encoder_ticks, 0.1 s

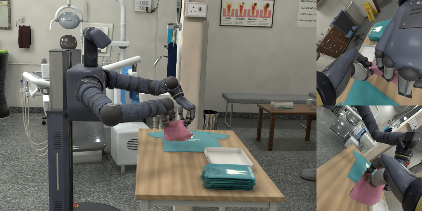R joints 73 67 -76 114 -45 47 106, 445 -132 189, 15 45 -88, -11 89 44, 0, tips 15 34 124, 21 48 125, 9 51 126, -13 47 122, -28 49 109. L joints 79 9 -73 91 55 -75 40, 549 -117 186, 2 -2 -100, -78 63 -3, 0, tips 14 -35 124, 22 -51 126, 5 -49 126, -13 -47 122, -28 -49 109. Torso joints 555. Base. Camera 378 -2135 705, 1 98 -21, 100 -1 3
2877,2810,1179,3343,1541,2585,3253,0,15,34,124,21,48,125,9,51,126,-13,47,122,-28,49,109,2950,2148,1217,3078,2669,1200,2502,0,14,-35,124,22,-51,126,5,-49,126,-13,-47,122,-28,-49,109,555,0,0,2048

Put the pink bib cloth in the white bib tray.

2875,2808,1179,3339,1543,2587,3250,0,19,71,106,18,28,115,5,40,119,-13,47,122,-28,50,109,2949,2146,1216,3073,2670,1201,2499,0,20,-73,105,19,-30,115,5,-36,119,-13,-48,122,-28,-49,109,555,2,0,2046
